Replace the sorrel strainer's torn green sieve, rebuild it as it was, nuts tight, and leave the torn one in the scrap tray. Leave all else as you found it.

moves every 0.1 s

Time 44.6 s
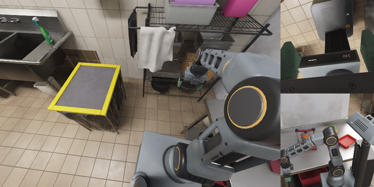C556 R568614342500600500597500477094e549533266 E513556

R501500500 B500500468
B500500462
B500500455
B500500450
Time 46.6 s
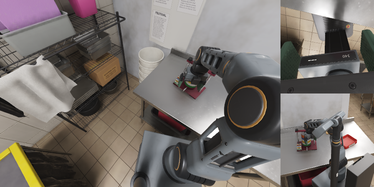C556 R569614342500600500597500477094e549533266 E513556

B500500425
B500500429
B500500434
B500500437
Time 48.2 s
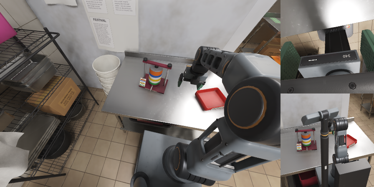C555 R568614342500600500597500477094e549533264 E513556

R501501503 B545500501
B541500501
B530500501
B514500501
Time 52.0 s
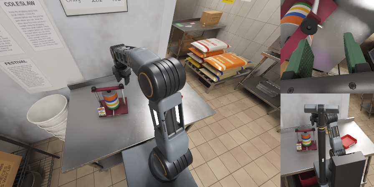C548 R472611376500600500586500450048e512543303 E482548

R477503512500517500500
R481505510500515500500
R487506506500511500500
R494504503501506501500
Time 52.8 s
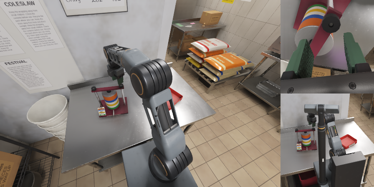C548 R463613380500600500572500431048e507548309 E482548

R502504501
R505509501
R508516501
R509520502
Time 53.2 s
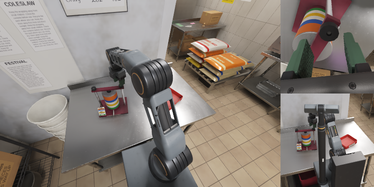C548 R466618380500600500572500431048e507548309 E482548

R506519501
R503516501
R501513500
R501511500
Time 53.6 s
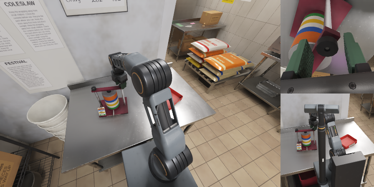C548 R467625381500600500572500431048e507549310 E482548

R500506500
R500502500
hold
R500500500499500500460
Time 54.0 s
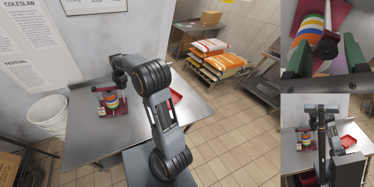C548 R467626381500600500572500431048e507549311 E482548

R500500500499500500460
R500500500500500500460
R500499500500500500460
R500499500500500500463
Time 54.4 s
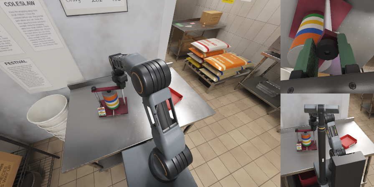C548 R467626381500600499572500431031e507549311 E482548

hold
hold
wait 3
R500499500500487500500
R500499500500473500500
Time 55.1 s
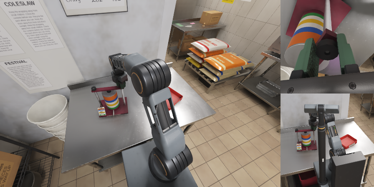C548 R467626381500600499581500441030e507549311 E482548

R500499500501459500500
R500499500501450500500
R501499500501445500500
R501499500500444500500
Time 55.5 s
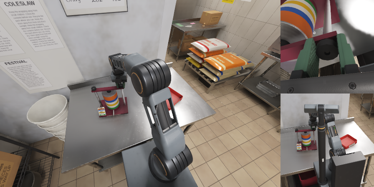C548 R467626381500600500599500511030e507549311 E482548

R501499500500445500500
R501499500500445500500
R501499500500444500500
R501499500500444500500
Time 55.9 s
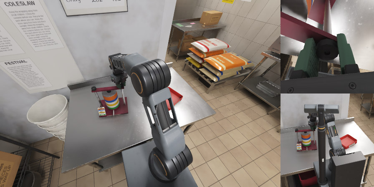C548 R467626381500600500559500580030e507549311 E482548

R501499500500443500500
R501499500500444500500
R501499500500444500500
R501499500500444501500
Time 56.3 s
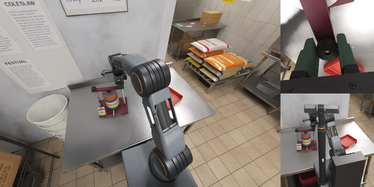C548 R467626381500600500480501598030e507549311 E482548

R501500501500444501500
R501500501501444500500
R501500501501443500500
R501500501501444500500
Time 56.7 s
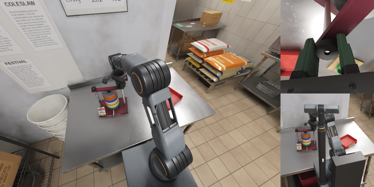C548 R467626381501600499414501552030e507549311 E482548

R501500501501445501500
R501500501500446501500
R501500501500454501500
R501500501500466501500
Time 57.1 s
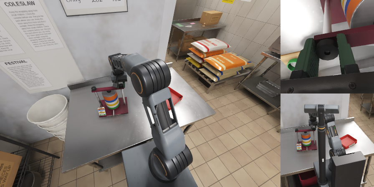C548 R467626381501600500402501482030e507549311 E482548

R501500501500481501500
R500500501500493501500
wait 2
R500500501500501501510
R500500501500501501509
hold
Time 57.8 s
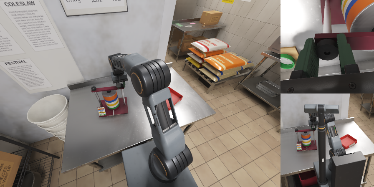C548 R467626381501600500404501471030e507549311 E482548

hold
hold
hold
R500500500500502500500
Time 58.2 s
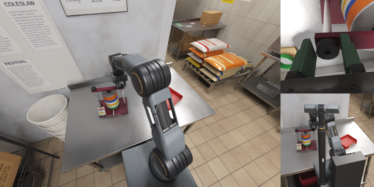C548 R467626381500600500404500471039e507549311 E482548

R500500500500513500500
R500500500500526500500
R500500500500540500500
R500500500500550500500
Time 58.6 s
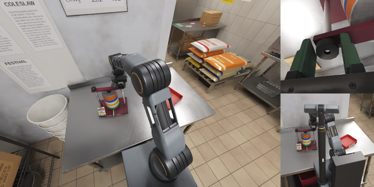C548 R467626381500600500400500507039e507549311 E482548

R500500500500555500500
R500499500500556500500
R500499500500556500500
R500500500499555500500
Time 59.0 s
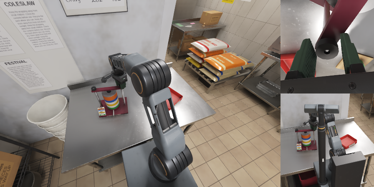C548 R467626381500600500437500578039e507549311 E482548

R500500500499555500500
R501500500500556500500
R501500500500556500500
R500500500500556500500
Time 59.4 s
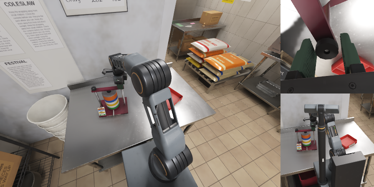C548 R467626381500600500515500599039e507549311 E482548

R500500500500555500500
R500500500500555500500
R500500500499555500500
R500500500499555500500
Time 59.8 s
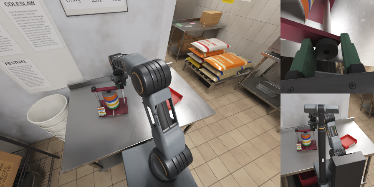C548 R467626381500600500582500557039e507549311 E482548

R500500500500556500500
R500500500500556500500
R500500500500556500500
R500500500500556500500
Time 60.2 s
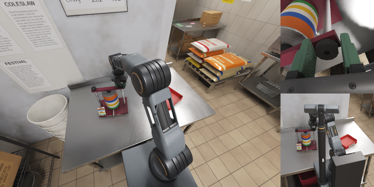C548 R467626381500600500597500477039e507549311 E482548

R500500500500555500500
R500500500500555500500
R500500500500556500500
R500500500500555500500
